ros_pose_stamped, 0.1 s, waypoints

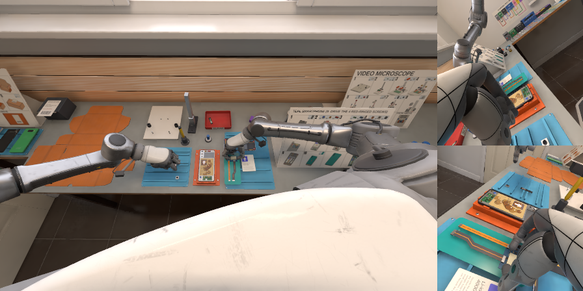R 418 -198 17, -29 7 -95, 30 95 -2, 15, tips 16 29 123, 18 73 124, 7 47 80, -11 44 71. L 420 78 102, -9 -30 -95, 30 90 -31, 0, tips 23 -48 87, 19 -52 134, 6 -47 80, -11 -44 71. Base. Head -18 60. Camera 119 -21 743, 47 -16 -87, -31 -95 0
right_pose: {position: {x: 0.4181, y: -0.1981, z: 0.0175}, orientation: {x: -0.154, y: -0.976, z: -0.011, w: 0.153}}
right_gripper: {position: 0.0147}
right_thumb: {thumb_x: 0.0161, thumb_y: 0.0289, thumb_z: 0.1225}
right_index: {index_x: 0.0180, index_y: 0.0725, index_z: 0.1240}
right_middle: {middle_x: 0.0067, middle_y: 0.0472, middle_z: 0.0802}
right_ring: {ring_x: -0.0106, ring_y: 0.0437, ring_z: 0.0712}
left_pose: {position: {x: 0.4203, y: 0.0780, z: 0.1019}, orientation: {x: -0.155, y: -0.975, z: 0.155, w: 0.024}}
left_gripper: {position: 0.0000}
left_thumb: {thumb_x: 0.0225, thumb_y: -0.0478, thumb_z: 0.0865}
left_index: {index_x: 0.0186, index_y: -0.0517, index_z: 0.1345}
left_middle: {middle_x: 0.0062, middle_y: -0.0467, middle_z: 0.0799}
left_ring: {ring_x: -0.0107, ring_y: -0.0435, ring_z: 0.0711}
base: {forward: 0.0000, left: 0.0000, turn_left: 0.000}
head: {pan: -0.315, tilt: 1.046}

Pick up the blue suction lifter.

right_pose: {position: {x: 0.4180, y: -0.1980, z: 0.0267}, orientation: {x: -0.154, y: -0.976, z: -0.011, w: 0.153}}
right_thumb: {thumb_x: 0.0165, thumb_y: 0.0283, thumb_z: 0.1226}
right_middle: {middle_x: 0.0067, middle_y: 0.0472, middle_z: 0.0804}
right_ring: {ring_x: -0.0106, ring_y: 0.0431, ring_z: 0.0705}
left_pose: {position: {x: 0.4200, y: 0.0781, z: 0.1016}, orientation: {x: -0.158, y: -0.975, z: 0.152, w: 0.024}}
left_thumb: {thumb_x: 0.0230, thumb_y: -0.0478, thumb_z: 0.0866}
left_index: {index_x: 0.0179, index_y: -0.0522, index_z: 0.1348}
left_middle: {middle_x: 0.0062, middle_y: -0.0467, middle_z: 0.0798}
left_ring: {ring_x: -0.0106, ring_y: -0.0435, ring_z: 0.0710}
base: {forward: -0.0003, left: 0.0001, turn_left: 0.000}
head: {pan: -0.313, tilt: 1.046}
